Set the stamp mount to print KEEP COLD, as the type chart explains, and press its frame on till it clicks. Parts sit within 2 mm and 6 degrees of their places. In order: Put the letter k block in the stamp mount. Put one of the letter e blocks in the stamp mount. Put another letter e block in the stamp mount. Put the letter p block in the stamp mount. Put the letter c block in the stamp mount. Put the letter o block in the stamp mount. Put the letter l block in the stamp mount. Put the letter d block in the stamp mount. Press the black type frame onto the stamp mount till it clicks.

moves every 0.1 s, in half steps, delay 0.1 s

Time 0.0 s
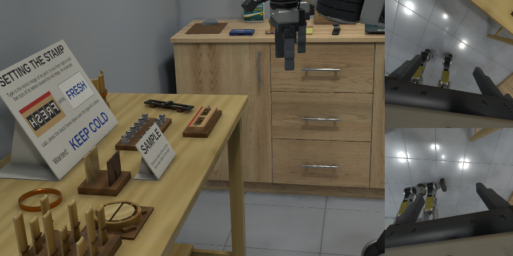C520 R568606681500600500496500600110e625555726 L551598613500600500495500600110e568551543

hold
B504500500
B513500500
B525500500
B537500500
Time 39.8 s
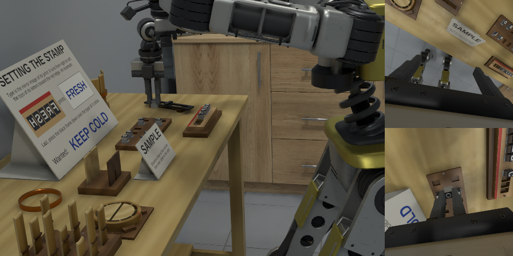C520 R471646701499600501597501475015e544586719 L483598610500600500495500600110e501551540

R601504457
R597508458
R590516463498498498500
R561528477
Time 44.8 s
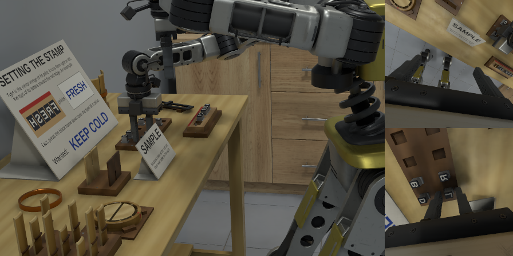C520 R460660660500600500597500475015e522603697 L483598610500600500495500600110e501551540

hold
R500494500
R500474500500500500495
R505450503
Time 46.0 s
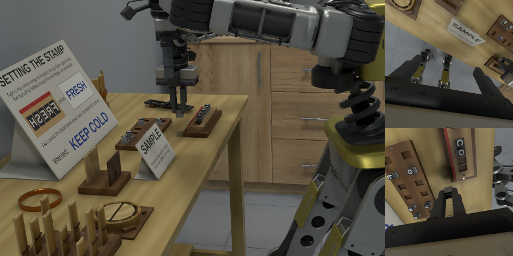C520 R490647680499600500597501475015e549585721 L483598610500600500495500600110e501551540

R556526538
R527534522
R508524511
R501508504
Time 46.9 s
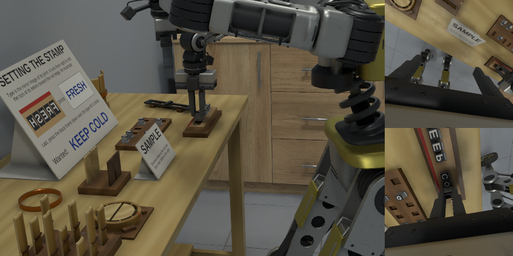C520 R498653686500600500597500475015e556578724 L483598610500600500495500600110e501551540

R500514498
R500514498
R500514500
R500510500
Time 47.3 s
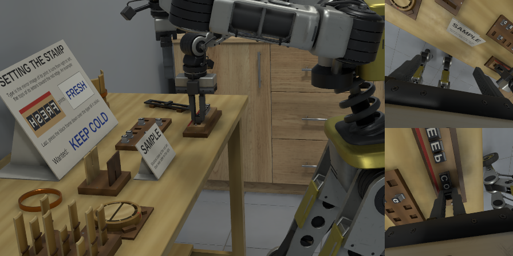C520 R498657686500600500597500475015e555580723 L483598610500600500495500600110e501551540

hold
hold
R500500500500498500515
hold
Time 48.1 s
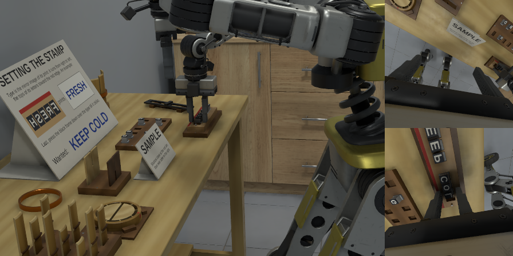C520 R498656686500600500597500476030e556579723 L483598610500600500495500600110e501551540

R478458491
R444464476
R420480465
R409492461
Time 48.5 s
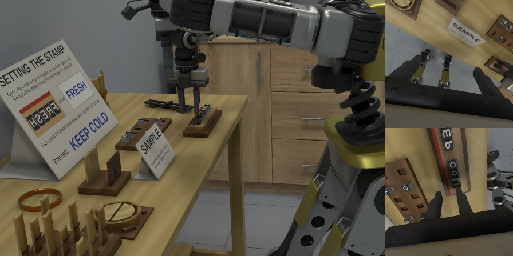C520 R487649681500600500597500476030e548587720 L483598610500600500495500600110e501551540

R409498459
R409500459
R407500459
R407500459
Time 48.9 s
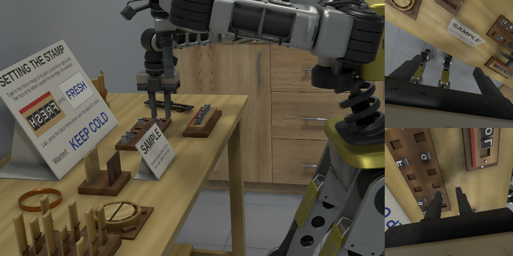C520 R467649672501600500597499476030e530597707 L483598610500600500495500600110e501551540

R409504461
R414508462
R431516470
R457528482
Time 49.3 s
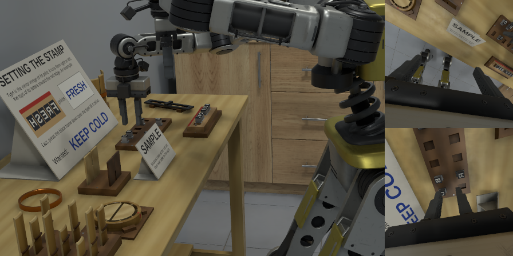C520 R449650664501600500597499476030e515599693 L483598610500600500495500600110e501551540

R481526493
R494512499
hold
hold
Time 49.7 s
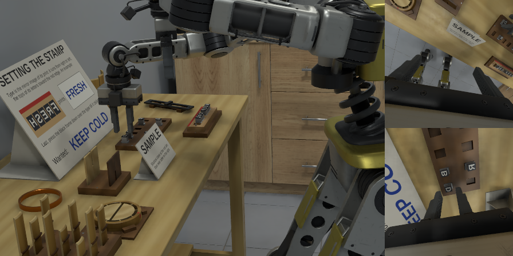C520 R447654663500600500597500476030e513600690 L483598610500600500495500600110e501551540

hold
hold
R500516500
R500530500
R500530500
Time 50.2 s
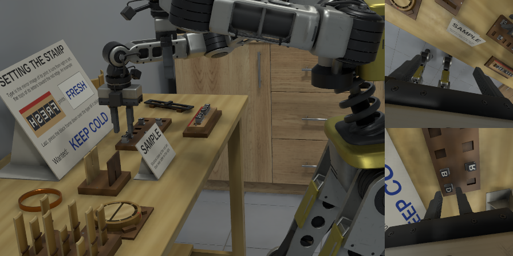C520 R447656663500600500597500476030e514601690 L483598610500600500495500600110e501551540

R500520500
R500510500
R500504500
hold
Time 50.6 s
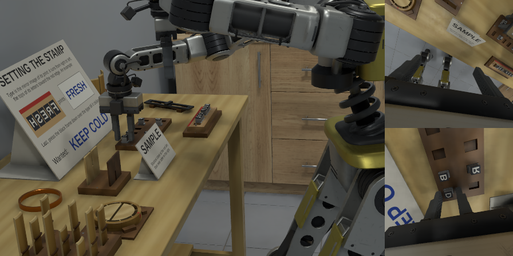C520 R447660663500600500597500476030e514602689 L483598610500600500495500600110e501551540

R500500500500500500480
hold
hold
hold
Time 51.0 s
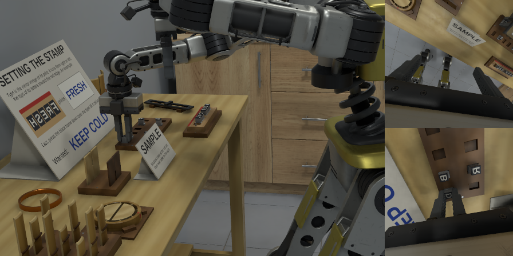C520 R447660663500600500597500476015e514602689 L483598610500600500495500600110e501551540

R500496500
R500476500500500500495
R502452502
R526440510
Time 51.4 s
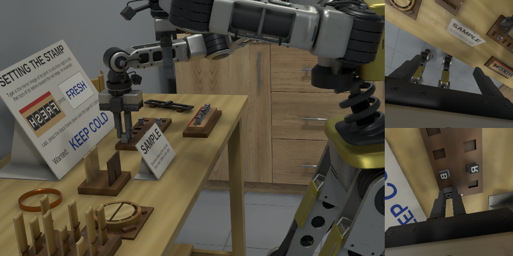C520 R447655663500600500597500476015e514600690 L483598610500600500495500600110e501551540

R553442519
R577466527
R592488533
R598500536
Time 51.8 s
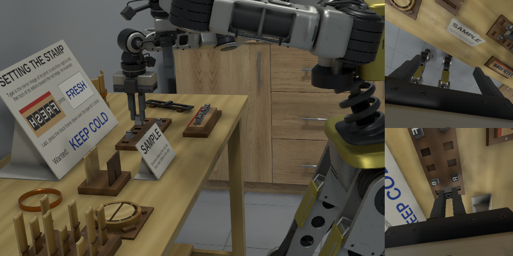C520 R462646669499600501597501476015e525597704 L483598610500600500495500600110e501551540

R600502534
R600502534
R598504534
R596510535
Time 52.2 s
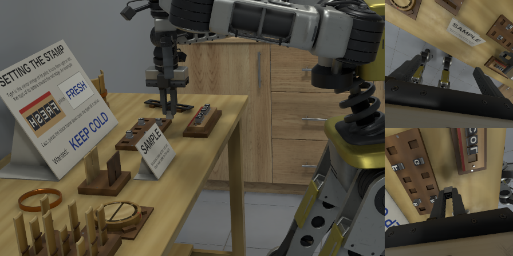C520 R484647676499600501597501476015e543590717 L483598610500600500495500600110e501551540

R587516532
R558526524
R526534514
R507524507
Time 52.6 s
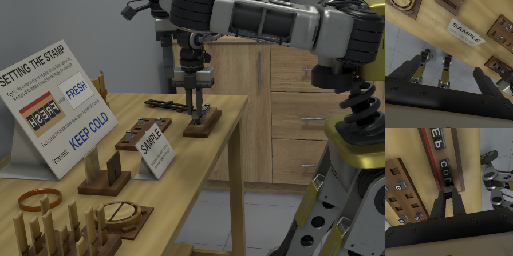C520 R497652682500600500597500476015e554581723 L483598610500600500495500600110e501551540

hold
hold
hold
R500504500
R500508498
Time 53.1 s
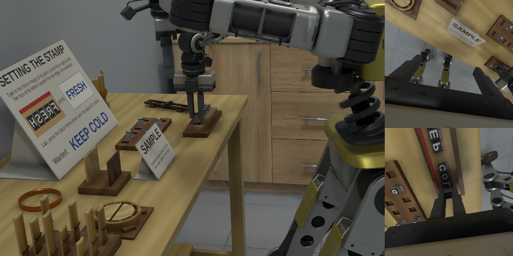C520 R497653682500600500597500476015e554581723 L483598610500600500495500600110e501551540

R500512498
R500514500
R500516500
R500518500
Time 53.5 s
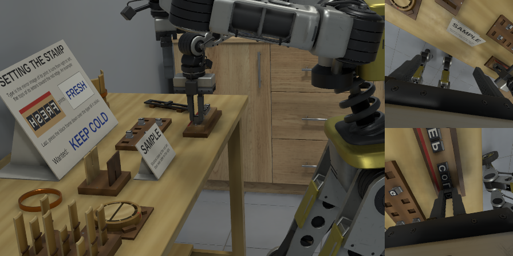C520 R497655682500600500597500476015e554582723 L483598610500600500495500600110e501551540

hold
R500502500
hold
hold
R500500500500500500515
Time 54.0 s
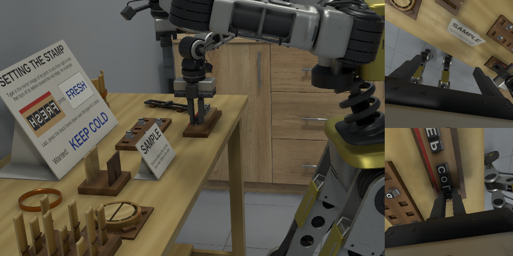C520 R497657682500600500597500476015e554583722 L483598610500600500495500600110e501551540

hold
hold
hold
R500496500
R500476500
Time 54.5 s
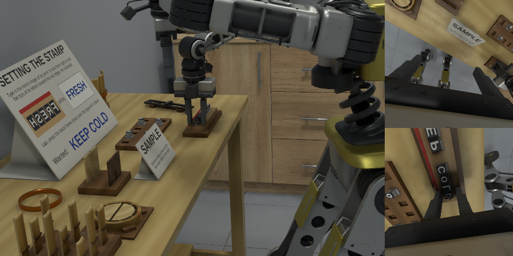C520 R497657682500600500597500476030e554583722 L483598610500600500495500600110e501551540

R499458504500498500503
R491458524500486500503
R483466547500474500500
R478480560500468500500
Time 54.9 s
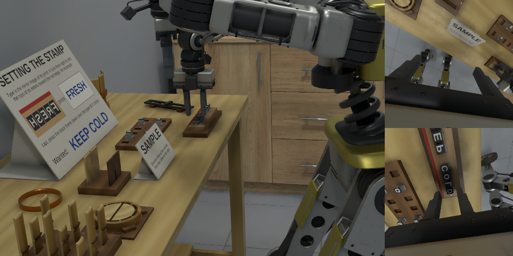C520 R496649686500600500599500483033e555578724 L483598610500600500495500600110e501551540

R479494562500464500504
R477500562500464500500
R477500562500466500500
R479500562500466500500
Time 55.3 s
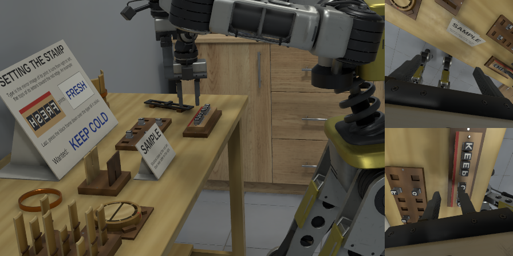C520 R490648699500600500600500509037e556576724 L483598610500600500495500600110e501551540

R479500562500464500505
R477500562500464500500
R478500560502464500503
R478500560502464500500
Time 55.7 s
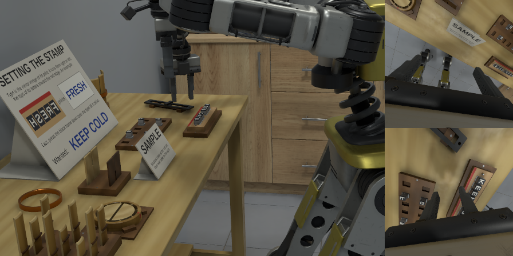C520 R486648713500600499594500535045e555578723 L483598610500600500495500600110e501551540

R479500562500466500500
R479500562500466500500
R479502562500464502505
R477502562502464502500
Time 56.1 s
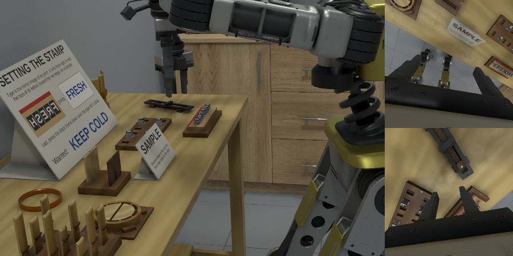C520 R481648726500600499581500559050e551581722 L483598610500600500495500600110e501551540

R477504562502466500500
R478514560502466500500
R480524555500468500500
R485532539500478500500
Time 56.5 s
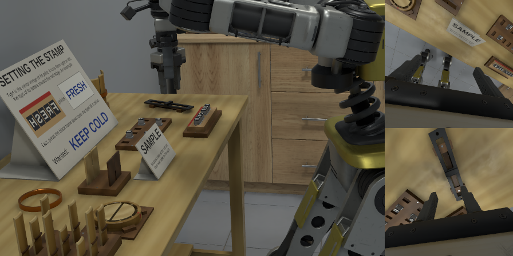C520 R476649738500600500565500576050e545585720 L483598610500600500495500600110e501551540

R493534519502488502503
R497522508
R501508504502498500500
hold
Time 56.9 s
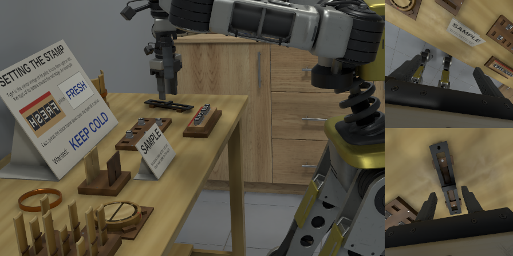C520 R474656744500600500556500583053e540589717 L483598610500600500495500600110e501551540

hold
hold
hold
R498512500
R498526502
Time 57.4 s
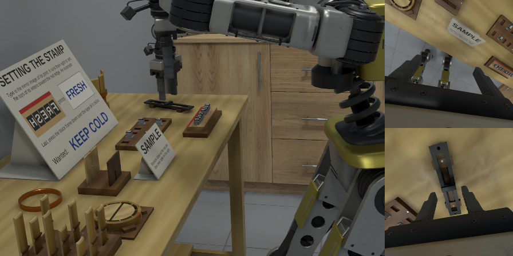C520 R474656744500600500556500583053e540589716 L483598610500600500495500600110e501551540

R498530500
R500524500
R500516500
R500508500
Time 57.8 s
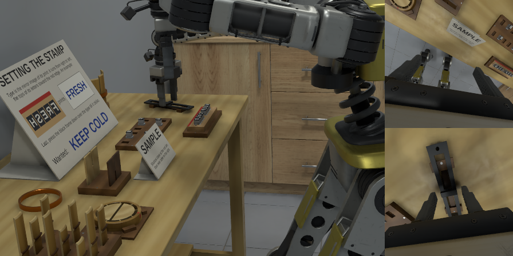C520 R474662744500600500556500583053e538591715 L483598610500600500495500600110e501551540

hold
hold
R500500500500500500468
hold
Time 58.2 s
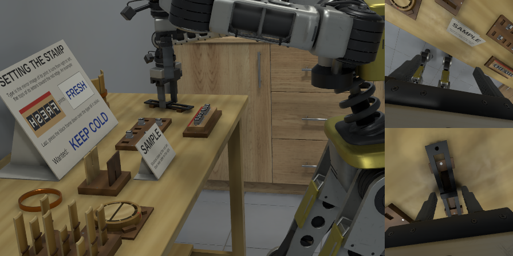C520 R474662744500600500556500583053e538591715 L483598610500600500495500600110e501551540

hold
hold
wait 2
R500474500
R500450498500502500500
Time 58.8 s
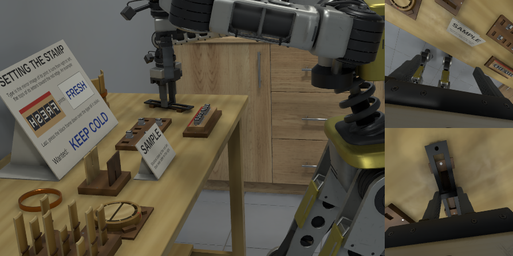C520 R474662744500600500556500583034e538592715 L483598610500600500495500600110e501551540

R506434489500510500500
R515436478500518500500
R521456467500526500500
R526482456498532500500
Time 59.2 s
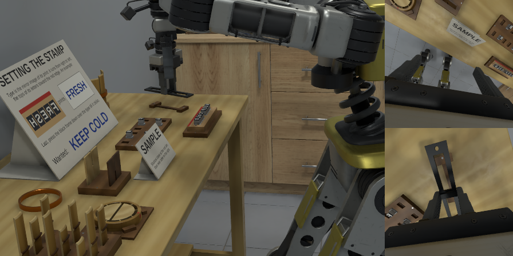C520 R475650742500600501562499579034e544586719 L483598610500600500495500600110e501551540

R527496452498536500500
R528500454498536500500
R528500454498536500500
R527502452498536500500
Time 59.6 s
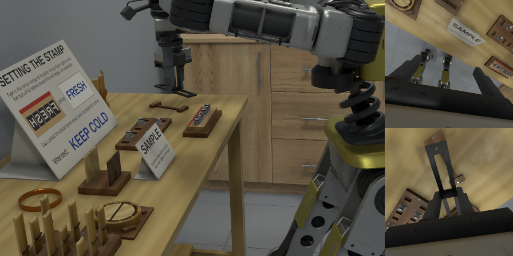C520 R482647730500600500582500557034e554578723 L483598610500600500495500600110e501551540

R527502452500536498500
R528500454500538498500
R528500454500538500500
R528500454498536500500
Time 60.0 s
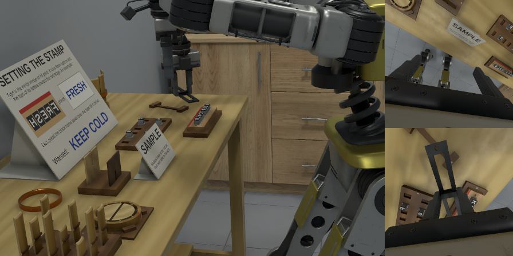C520 R488647721500600501594500535034e557574724 L483598610500600500495500600110e501551540

R528500454498536500500
R528500454500536500500
R527502452500536500500
R528502454498536500500
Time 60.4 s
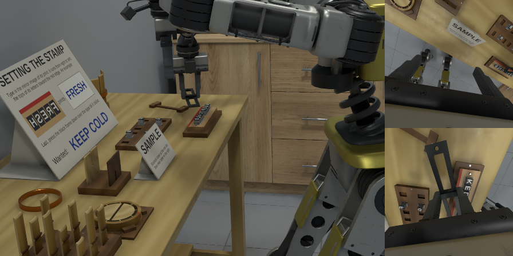C520 R494647711500600500600500508034e561569725 L483598610500600500495500600110e501551540

R526506456498536500500
R524512458500534498500
R518522469500524498500
R510530482500514500500
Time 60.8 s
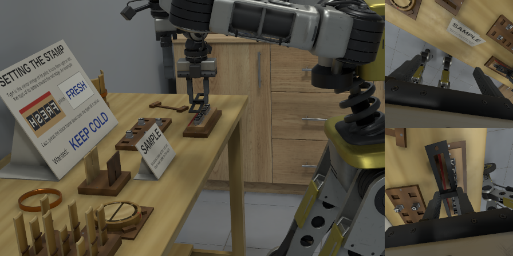C520 R500649700500600500598500479034e562567725 L483598610500600500495500600110e501551540

R505520491
hold
R500500500
hold
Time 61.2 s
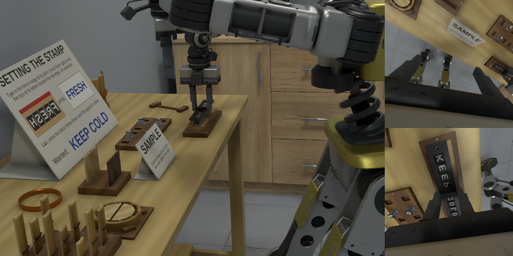C520 R501653698500600500597500476034e561569725 L483598610500600500495500600110e501551540

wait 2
R500502500
R500506500
R500508500
R500508500
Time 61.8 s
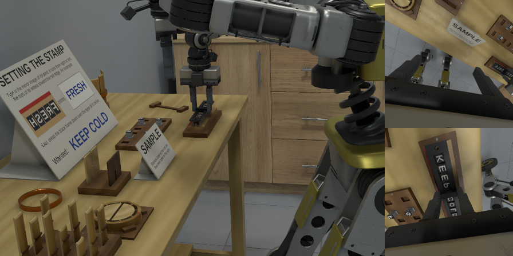C520 R501654698500600500597500476034e561569725 L483598610500600500495500600110e501551540

R500506500
hold
hold
hold
R500506500
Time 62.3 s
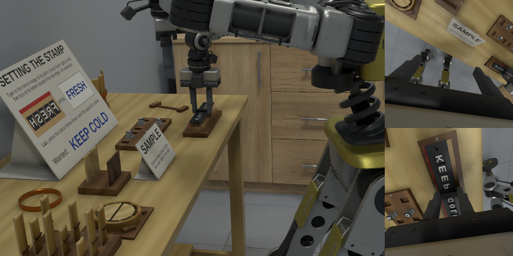C520 R501655698500600500597500476034e561570725 L483598610500600500495500600110e501551540

R500514500
R500516500
R500516500
R500516500
